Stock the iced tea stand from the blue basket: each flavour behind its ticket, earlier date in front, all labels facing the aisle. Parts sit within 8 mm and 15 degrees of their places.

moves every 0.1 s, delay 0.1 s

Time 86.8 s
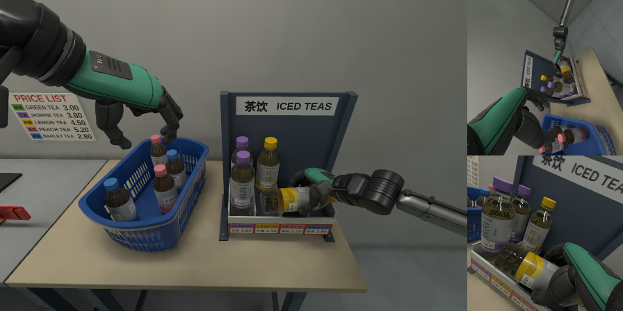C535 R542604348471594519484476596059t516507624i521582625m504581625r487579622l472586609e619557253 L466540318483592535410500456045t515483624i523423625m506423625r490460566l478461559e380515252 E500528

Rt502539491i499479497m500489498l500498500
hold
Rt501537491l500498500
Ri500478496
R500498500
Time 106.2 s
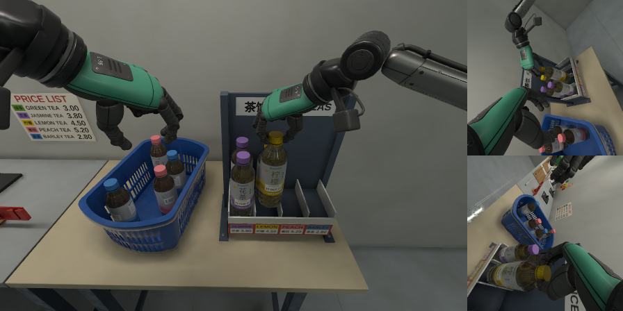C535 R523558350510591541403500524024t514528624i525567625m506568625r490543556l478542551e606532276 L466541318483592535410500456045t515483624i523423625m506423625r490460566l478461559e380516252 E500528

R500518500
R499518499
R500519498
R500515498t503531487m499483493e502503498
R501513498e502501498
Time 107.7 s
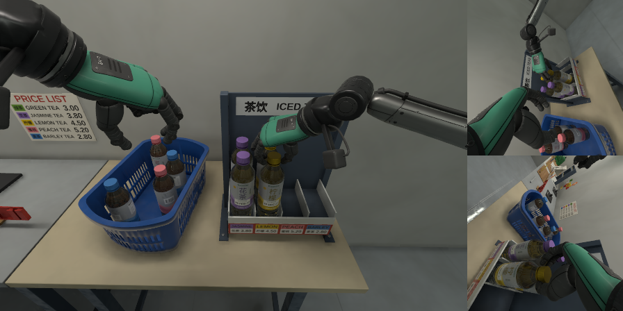C535 R523573350510591541403500523034t514523625i525571625m507572626r490543556l478542551e607537275 L466541318483592535410500456045t515483624i523423625m506423625r490460566l478461559e380516252 E500528

R500500500t501498500r500497504l501499503
Rt501501500r500498506l501499506
hold
Rr500500504l500499504
Rt500501500l500500502
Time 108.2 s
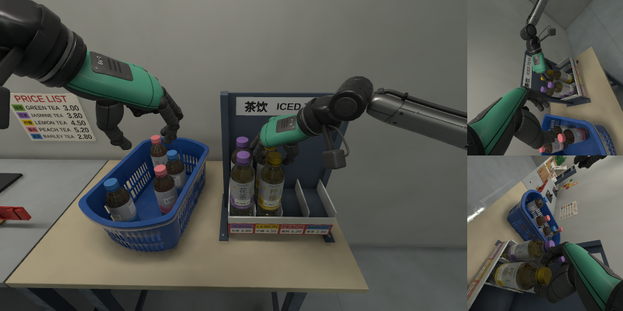C535 R523573350510591541403500523040t515519624i524574625m507574625r490540564l479539557e607537275 L466540318483592535410500456045t515483624i523423625m506423625r490460566l478461559e380516252 E500528

hold
R500499500r500500501
R500494500
R500488499t500498500i500502500m500502500
R500478494
R500471487t500497500i500502500m500503500
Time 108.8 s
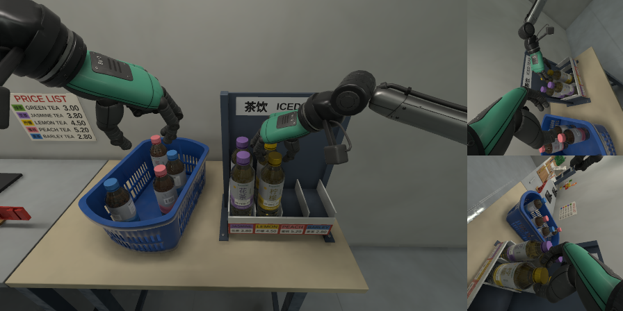C535 R523570350510591541403500523041t515519624i524575625m507575626r490540566l478539559e607537275 L466540318483592535410500456045t515483624i523423625m506423625r490460566l478461559e380516252 E500528

R501467475i500502500
R501468462500501500500
R503472449500502500500e516486479
R504476443500502500500
R504481449500502499500
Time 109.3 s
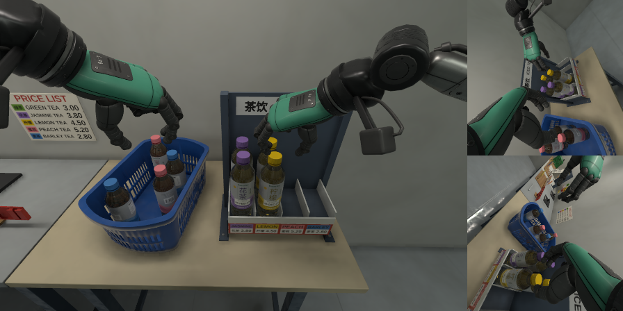C535 R524554332510590542403500525045t515517624i524577625m507577626r490540566l478539559e612531269 L466540318483592535410500456045t515483624i523423625m506423625r490460566l478461559e380515252 E500528

R502487462
R501493479499501500500
R500498493
hold
hold
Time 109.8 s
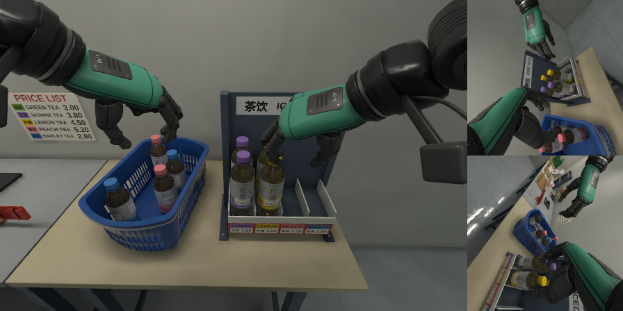C535 R525549319511590542404500526045t515517624i524577625m507577626r490540566l478539559e617529262 L466540318483592535410500456045t515483624i523423625m506423625r490460566l478461559e380515252 E500528

hold
hold
B502501500
B507505500
B514512500
B522518500
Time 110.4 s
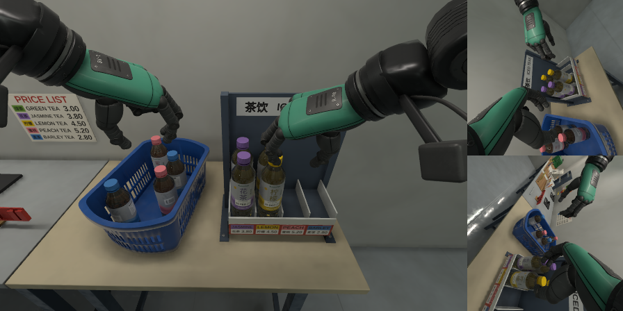C535 R525549319511590542404499526045t515517624i524577625m507577626r490540566l478539559e617529262 L466540318482592536410500456045t515483624i523423625m506423625r490460566l478461559e380516252 E500528

B529523500
B535527500
B539530500
B540531500
B540531500
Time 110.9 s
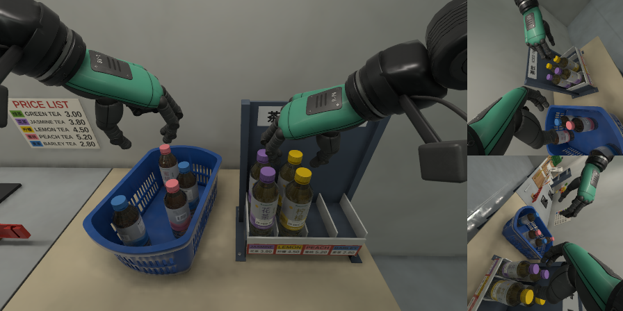C535 R525549319511590541404500526045t515517624i524577625m507577626r490540566l478539559e619529260 L466540318483592535410500456045t515483624i523423625m506423625r490460566l478461559e382515250 E500528

B539530500
B536528500
B531525500
B525520500
B519514500
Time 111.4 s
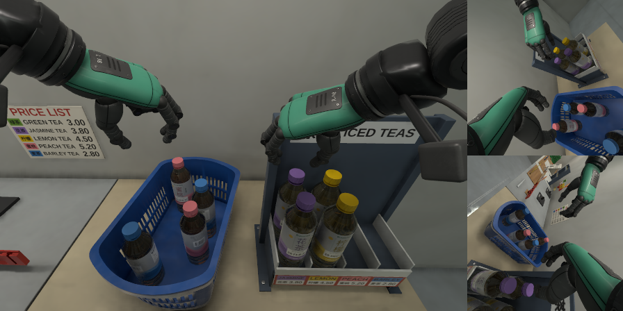C535 R525549319511590541404500526045t515517624i524577625m507577626r490540566l478539559e619528260 L466540318483592535410500456045t515483624i523423625m506423625r490460566l478461559e382515250 E500528

B511508500
hold
hold
hold
hold
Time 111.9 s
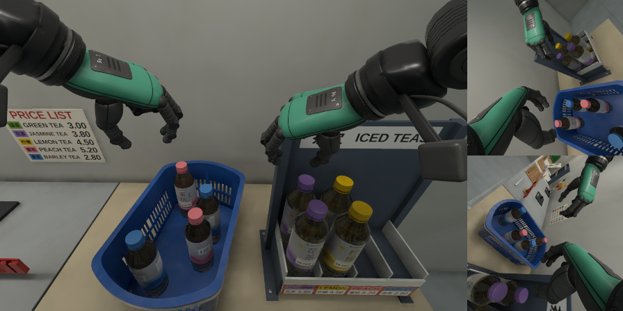C535 R525549319511590541404500526045t515517624i524577625m507577626r490540566l478539559e617529262 L466540318483592535410500456045t515483624i523423625m506423625r490460566l478461559e380515252 E500528

hold
hold
hold
hold
L499506509501505500500
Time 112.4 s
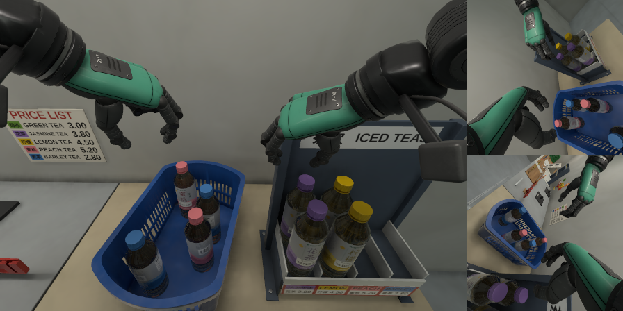C535 R525549319511590541404500526045t515517624i524577625m507577626r490540566l478539559e617529262 L466540318483592535410500456045t515483624i523423625m506423625r490460566l478461559e380515252 E500528

L497514521501512500500
L494524535501519501500
L493530544501524501500
L493534549501527500500
L493533550502528500500
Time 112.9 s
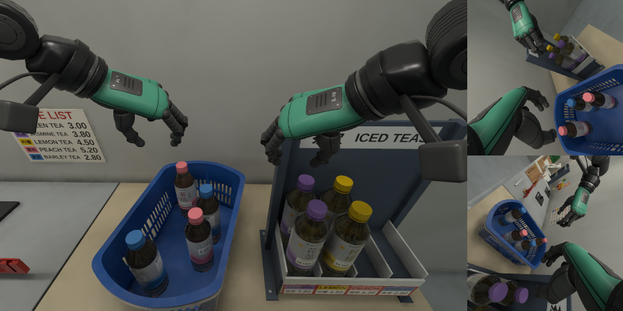C535 R525549319511590541404500526045t515517624i524577625m507577626r490540566l478539559e617529262 L464551334493592540401500483045t515483624i523423625m506423625r490460566l478461559e381520256 E500528

L492533550503528500500e520512533
L492533549503528500500
L493533545503525500500
L494534539503522500500
L495534529502516500500
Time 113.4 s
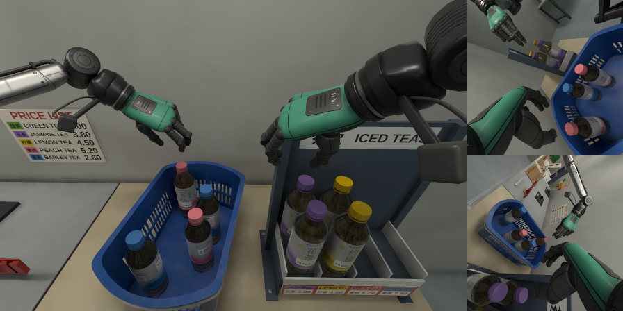C535 R525549319511590541404500526045t515517624i524577625m507577626r490540566l478539559e617529262 L462568358513590540405501530045t515483624i523423625m506423625r490460566l478461559e392528274 E500528

L497533518502510501500
L498527508
L499520502
L499510500
L500503500500500500500
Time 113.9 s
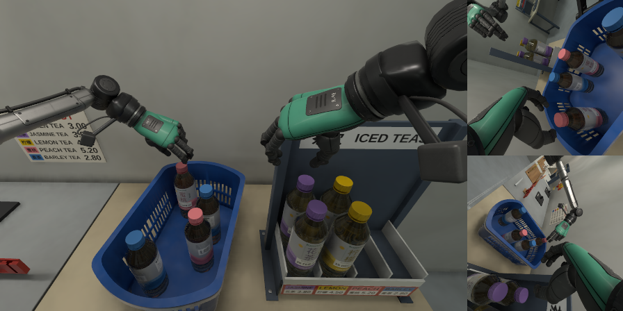C535 R525549319511590541404500526045t515517624i524577625m507577626r490540566l478539559e617529262 L461582365518590540409500542045t515483624i523423625m506423625r490460566l478461559e401536281 E500528

L500499500
hold
L500501500e500497500
L501510503e504500504
L503519506t500498500i500502500m500502500
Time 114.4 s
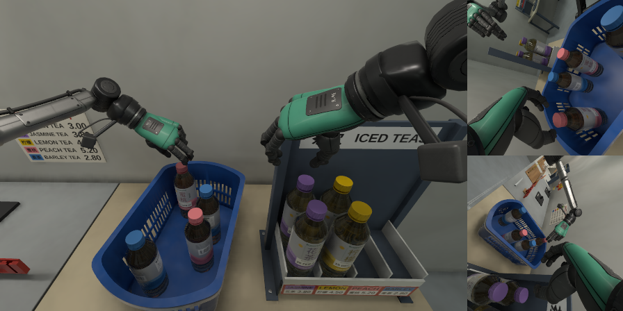C535 R525549319511590541404500526045t515517624i524577625m507577626r490540566l478539559e617529262 L461583365518590540409500542045t515483624i523423625m506423625r490460566l478461559e401536281 E500528

L503524505t500494500r500500499
L501521503t500497500r499500500
L500515500t500493500i500506500m500506500r499500500
L500509499t500490500i500511500m500511500r500500501
L500504499i500511500m500512500r501500500
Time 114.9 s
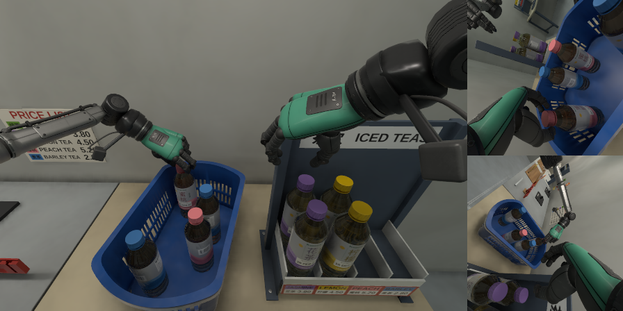C535 R525549319511590541404500526045t515517624i524577625m507577626r490540566l478539559e617528262 L462593366518590540409500542035t515478624i523428625m506427625r489460566l478461559e403540283 E500528

Lt500492498i500502499m500503499r500500499
Lt502477491i499507497m500508495r500500497l501500498
Lt505461482i498515494m499516491
Lt505461481i498519494m499519491r500500497l501500497
Lt505461482i497521493m499523491r500500497
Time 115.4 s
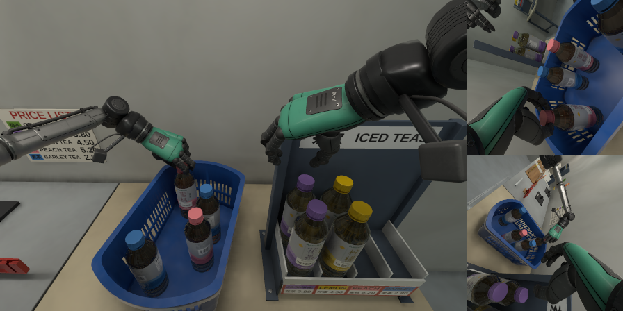C535 R525549319511590541404500526045t515517624i524577625m507577626r490540566l478539559e617529262 L462594366518590540409500542024t516471623i524432624m506431625r490460564l479461558e403540283 E500528

Lr500500497l501500498
Lt504461481m500523490r500500497l500500498
Lm500522490r500500497l500500498
hold
L500498500r500499497l500499498
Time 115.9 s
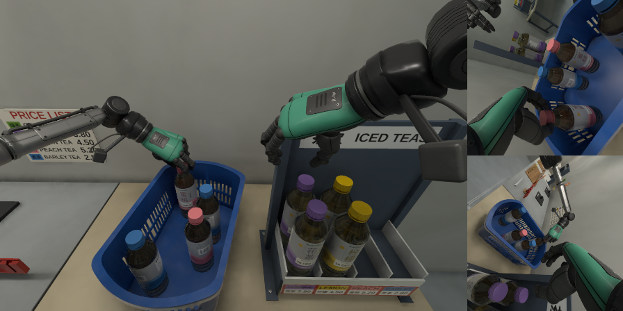C535 R525549319511590541404500526045t515517624i524577625m507577626r490540566l478539559e617529262 L462594366518590540409500542024t516471624i523433625m505432625r490460560l479461554e403540283 E500528

L500495500
L500487500
L500475500r500499499l500499498
L501462499e498483499
L501450498e499478499
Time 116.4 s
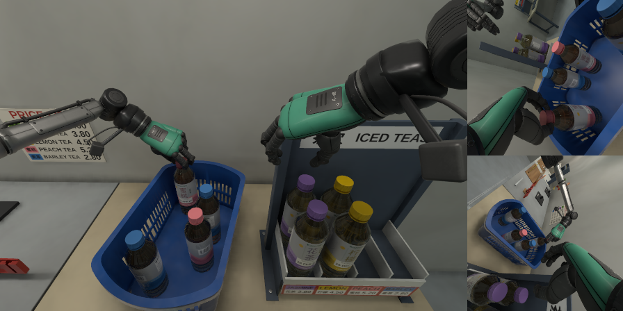C535 R525549319511590541404500526045t515517624i524577625m507577626r490540566l478539559e617528261 L462588366518590540409500542024t516471624i523433625m505432625r490459557l478459552e403539283 E500528

L501443496500499500500r499499499l500499499e498476498
L501439491500498500500e495477495
L502441482500497499500e489476490
L503442474500495499500t503461481m500521490r500499499
L505448464500493500500
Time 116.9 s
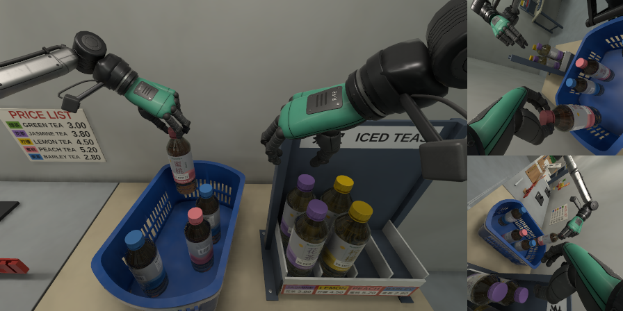C535 R525549319511590541404500526045t515517624i524577625m507577626r490540566l478539559e617529261 L462559362517590541408500539024t516471624i523433625m505432625r490458556l478458551e400527280 E500528

L506454455500490500500
L507458448500489499500e473484467
L508460444499488499500e475484465
L509461442499488500500
L509462442499488500500
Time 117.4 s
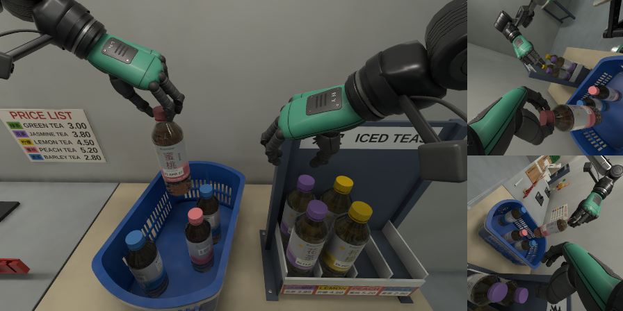C535 R525549319511590541404500526045t515517624i524577625m507577626r490540566l478539559e617529262 L465537338509590543402500521024t516471624i523433625m505432625r490457556l478458550e388519265 E500528

L508462442499488499500
L508461442499488499500e491487475
L508461442500488500500e494485477
L509462442500488500500e497484481
L508464446499489500500e500484486
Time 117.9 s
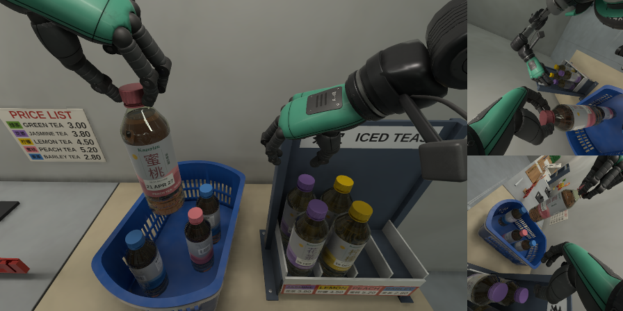C535 R525549319511590541404500526045t515517624i524577625m507577626r490540566l478539559e617528262 L469518308499589545400500499024t516471624i523433625m505432625r490457556l478458550e381512251 E500528

L507468454499490499500e502484489
L505475464499492500500t502461481e503486492
L504481474499494500500
L503488484499497500500
L501493493
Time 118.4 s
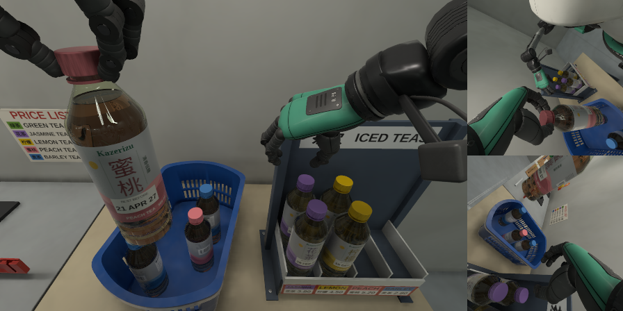C535 R525549319511590541404500526045t515517624i524577625m507577626r490540566l478539559e617529262 L472506289493590544401500484024t514471624i523433625m505432625r490457556l478458550e382506246 E500528

L500497498
hold
hold
Lt503462482i498519493
hold
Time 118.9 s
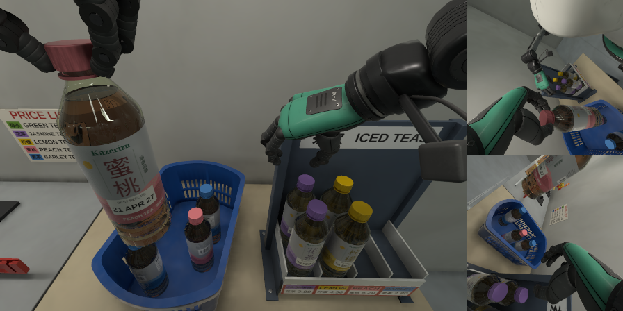C535 R525549319511590541404500526045t515517624i524577625m507577626r490540566l478539559e617529262 L472505288493590543401500484024t514471624i523433625m505432625r490457556l478458550e382505246 E500528

hold
hold
R490505501500506500500 L492498502
R478510502500513500500 L482499505
R462516504500521499500 L468499508
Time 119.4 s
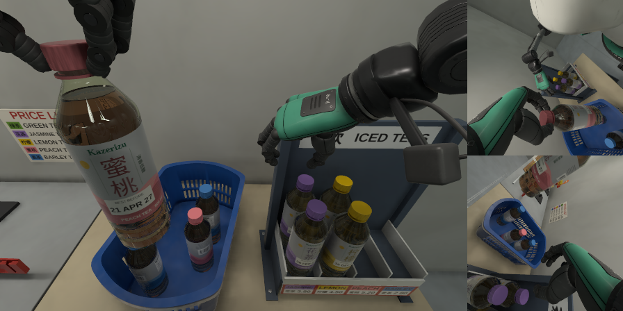C535 R522550320513591540405500531045t515517624i524577625m507577626r490540566l478539559e616528263 L470505288493590543401500484024t514471624i523433625m505432625r490457556l478458550e381505246 E500528

R452520506500527499500 L457499511
R447522507500530500500 L446499511
R447522507500531500500e430487547 L439499509
R448522507501531500500 L437499502
R449523506501530499500 L439498495
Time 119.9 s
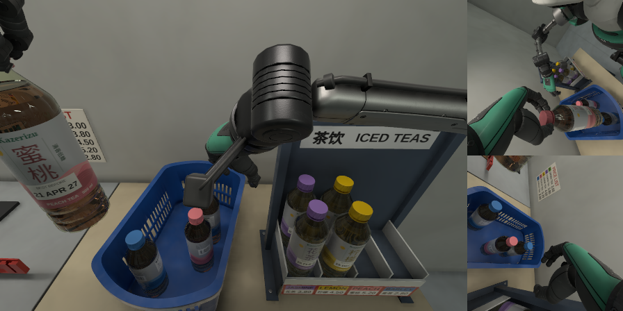C535 R499561322530591529431501572045t515517624i524577625m507577626r490540566l478539559e591524286 L445506293493590543401500484024t514471624i523433625m505432625r490457556l478458550e375517238 E500528

R453525505500527500500 L447499489
R459526505500523500500 L456498487
R472528504501517500500 L468498487
R483530502501511500500 L479498488
R493527501 L491498492
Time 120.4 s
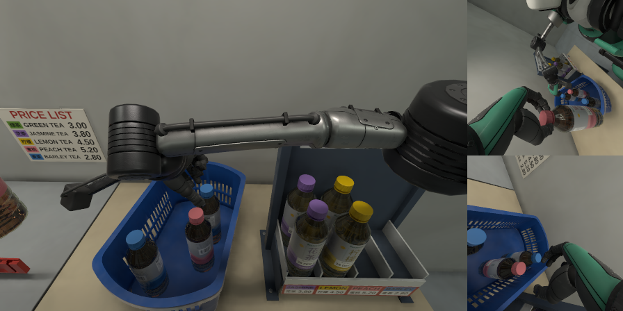C535 R479575324540591515465500594045t515517624i524577625m507577626r490540566l478539559e557526296 L421506289493590543401500484024t514471624i523433625m505432625r490457556l478458550e372528228 E500528

R498521500e495508501
R501511500500500500500e500501500
L501498499
hold
hold
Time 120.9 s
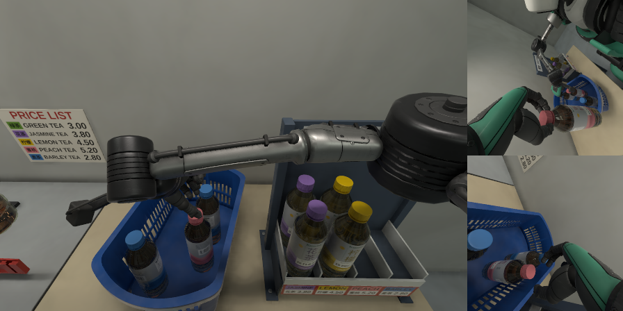C535 R477582324540591514467500594045t515517624i524577625m507577626r490540566l478539559e552529296 L419506287493590543401500484024t514471624i523433625m505432625r490457556l478458550e372529226 E500528

R500490500499500505500
R500483500497500510500
R501486500496500512500
R501496500496500511500
R500507500
